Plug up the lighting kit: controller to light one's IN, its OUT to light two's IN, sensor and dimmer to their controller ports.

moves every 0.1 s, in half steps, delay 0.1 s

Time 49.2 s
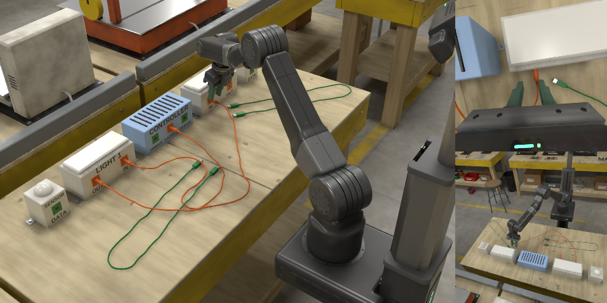C537 R481760669481596520572500570030e521663579

R486504432499536498500
R486502432500536500500
R488502432500536500500
R488502432500536500500
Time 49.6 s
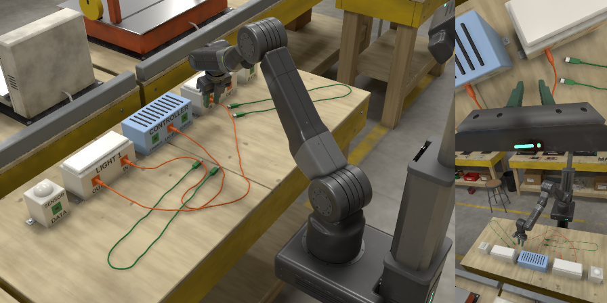C537 R478761657486596524586500551030e518656569

R486502432500536500500
R488502432500536500500
R488504432499536498500
R488504432498536501500
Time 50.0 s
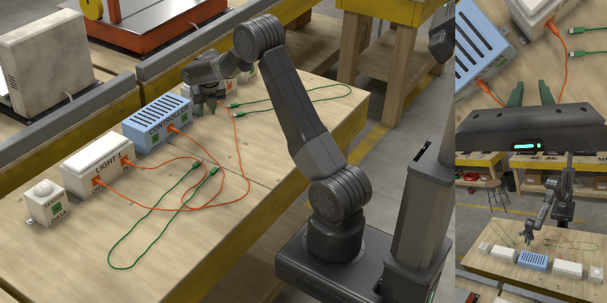C537 R475762641495596527597499523030e515651560

R486504432498536501500
R488502432500536500500
R488502432500536500500
R488502432498536501500
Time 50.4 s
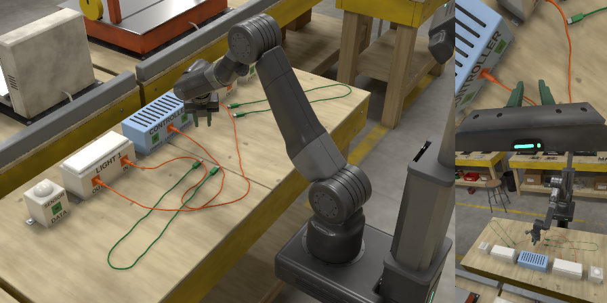C537 R472763628501596527600499499030e512648553

R488502432498536501500
R488504432500536500500
R489508433500536500500
R489514435498536501500
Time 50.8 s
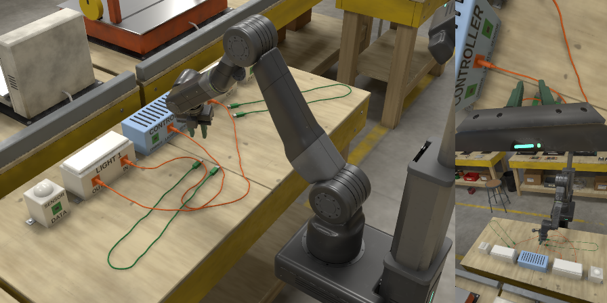C537 R469765612508596525595500469030e509646546

R491520439498536501500
R493526445500536500500
R495526455500530500500
R498524468498522501500
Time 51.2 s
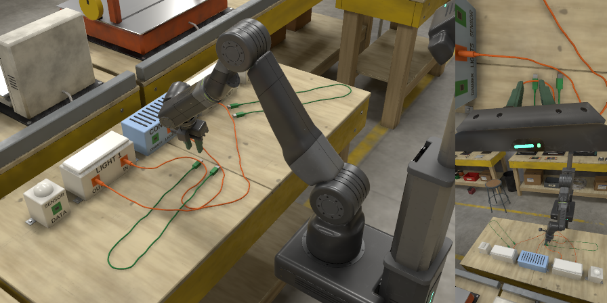C537 R467770600514596522584500446030e505648542

R500512483498512501500
hold
hold
hold
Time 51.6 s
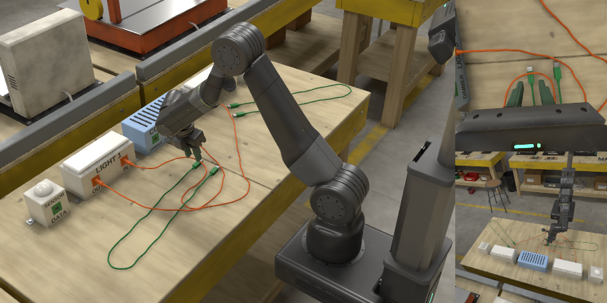C537 R467772598515597520581499442030e503648541

hold
hold
R503500501
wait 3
R503516501500498500493
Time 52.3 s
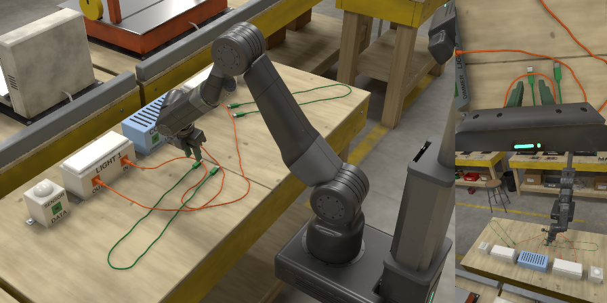C537 R467772598515597521582500442030e503648542

R503532501503496501500
R503534501503496501500
R502524499
R502522499
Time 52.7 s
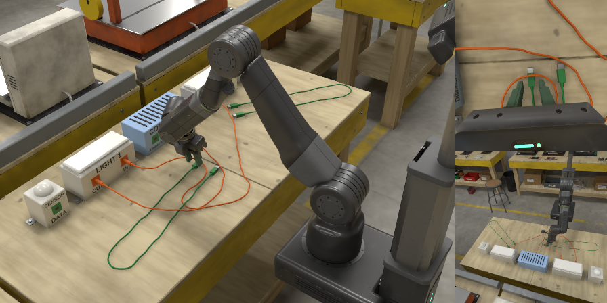C537 R467778599514597522583500444023e501651543

R502520499
R502512499
hold
hold
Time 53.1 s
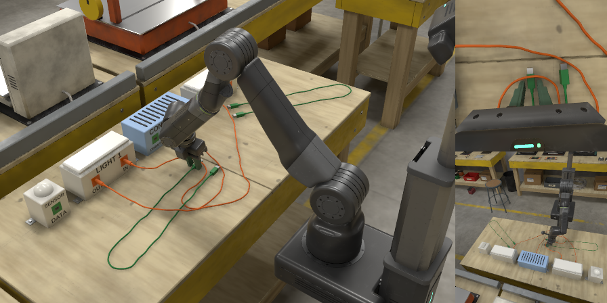C537 R467781599514597522583500444023e499653544

R502498499500500500477
hold
hold
hold
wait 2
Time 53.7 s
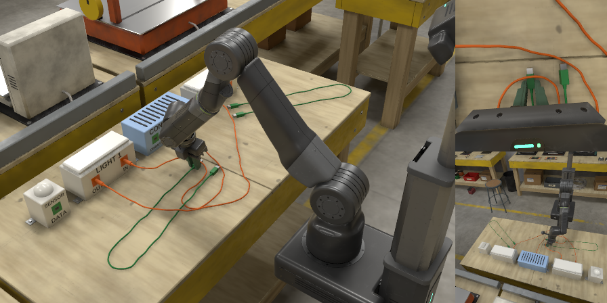C537 R467781599514597522583500444014e499653544

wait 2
R488494481500498500500
R474486461499496498500
R463464450500486500500
R457446452500474500500
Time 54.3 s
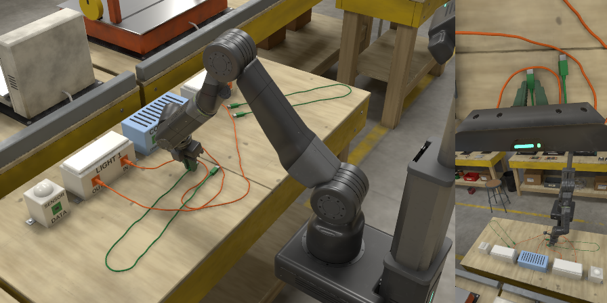C537 R461776591513596523587500450014e499651539

R457436457498468501500
R456440459498466501500
R451454459500464500500
R446468455500464500500
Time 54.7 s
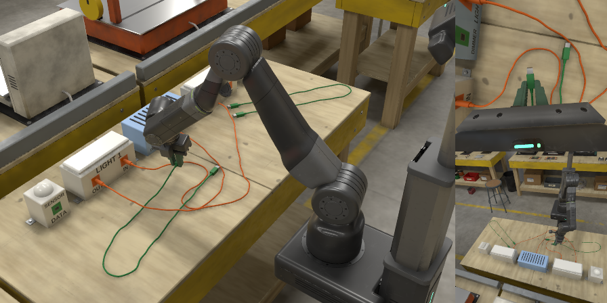C537 R450765582507596525597500475014e502645530

R441482448500466500500
R437490443500464500500
R432496443500464500500
R433498445498464501500
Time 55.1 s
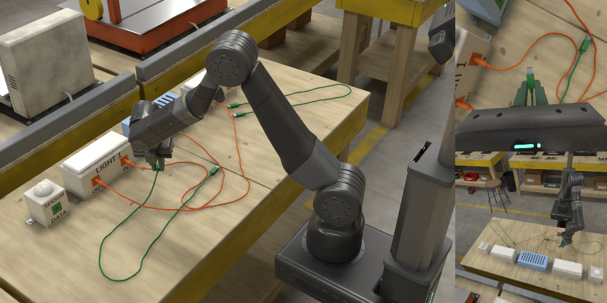C537 R436763570501596526600499501014e499646524

R435500444499464503500
R434500442499464503500
R434498442500466500500
R434498442500466500500
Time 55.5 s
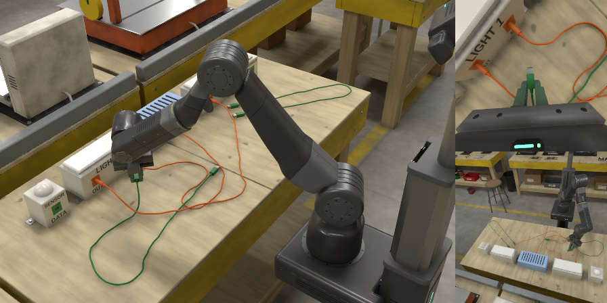C537 R423763559494597525597499524014e493649517

R434498442498464501500
R434498442498464501500
R434500442501464502500
R434498442501464502500
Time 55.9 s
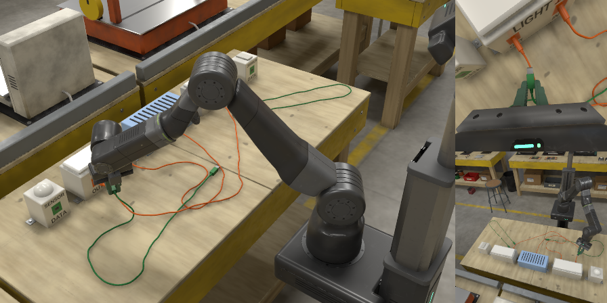C537 R408764547488597523587499549014e488654512

R434500442498464501500
R436502446498466501500
R437510450500466500500
R440516457501466502500
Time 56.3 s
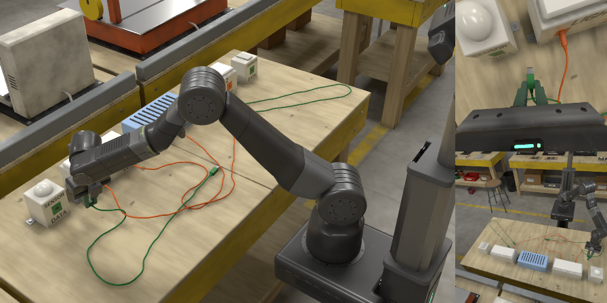C537 R394765535483597519571499570014e481661507

R449518469499472503500
R465516482498480501500
R484510491
R497502497
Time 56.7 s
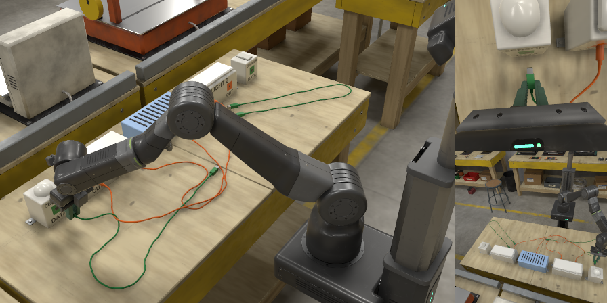C537 R385769530480597515559499580014e477667505

R502498499501500502500
hold
hold
hold
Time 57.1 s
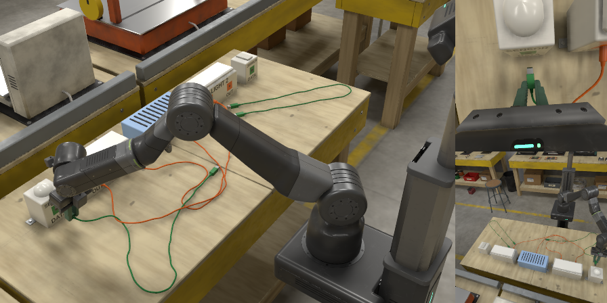C537 R385769530479597516559500580014e477667505

hold
R503496501
R505496502
hold
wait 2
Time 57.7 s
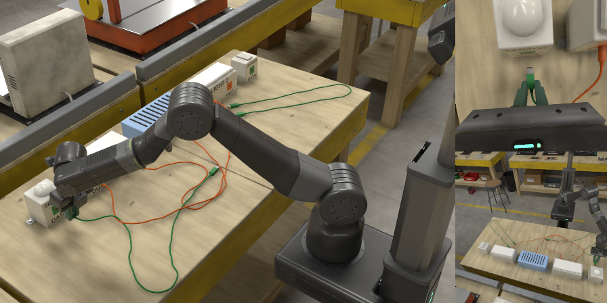C537 R385768530479597516559500580014e477667505

R488504509
R474508517498500501500
R473508519
R479502517
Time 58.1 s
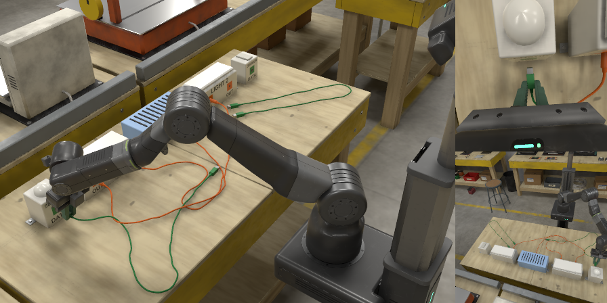C537 R381770533479597515559500580014e474671507

R484498513
R487498511
R487498511
R485498512501500502500
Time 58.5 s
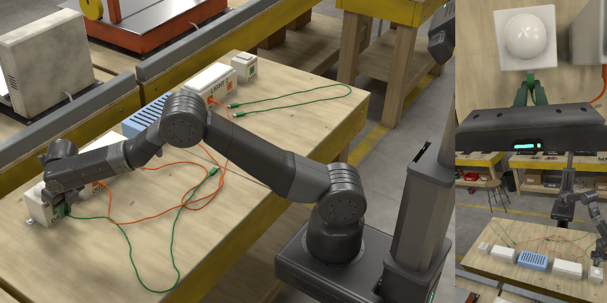C537 R377770535480597515559500581014e472675508

R484498515503500503500
R481498516504500505500
hold
R488498509502500506500
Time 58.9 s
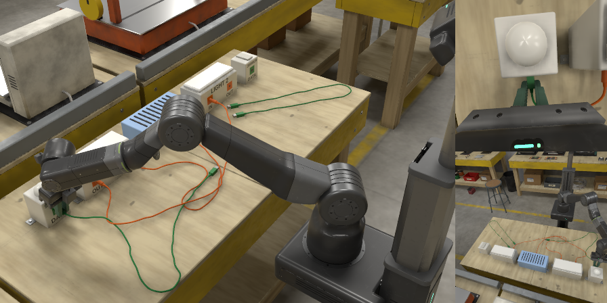C537 R376770536480597516559499580014e470677509

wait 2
R494498507
R499498503502500506516
R501498502
hold
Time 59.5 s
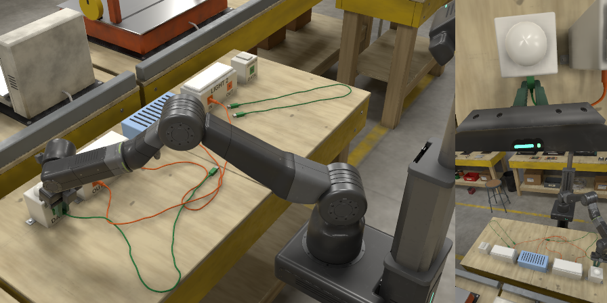C537 R376770536479596516559500580014e471676508

hold
R504492499
R509472496
R520454496500502500500
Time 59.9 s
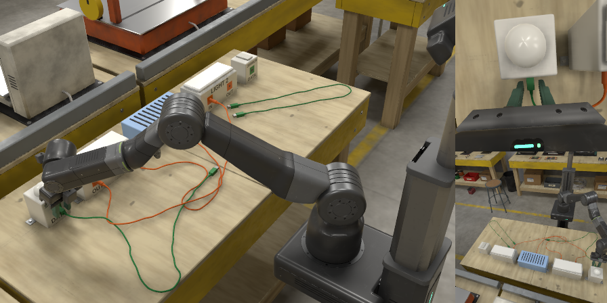C537 R376770536478596517560500580030e472674508

R547450509500512500500
R573458527498524501500
R588476543498532501500
R595494550499536498500
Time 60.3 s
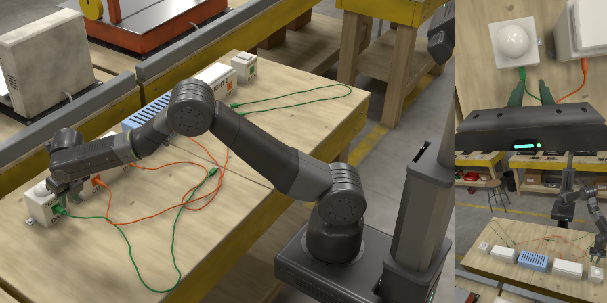C537 R387760539479596519569501573030e481661510

R596504552499536498500
R596504552500536500500
R599502553500538500500
R599502553499538498500
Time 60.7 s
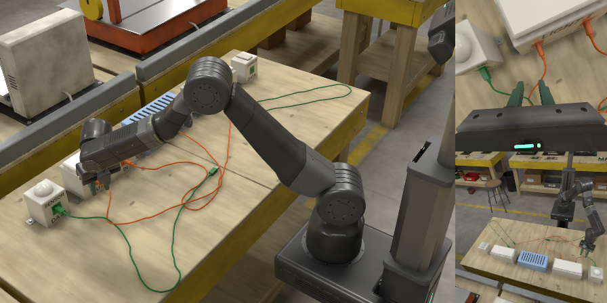C537 R410761552486596523588501548030e490652514

R596504552499536498500
R596504552499536498500
R598502552500536500500
R598502552500536500500
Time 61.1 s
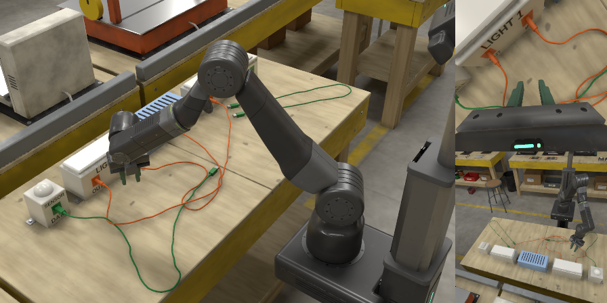C537 R431762563493596525597501523030e498646519

R598504552499538498500
R596504552499538498500
R596502552500536500500
R597502550502536499500
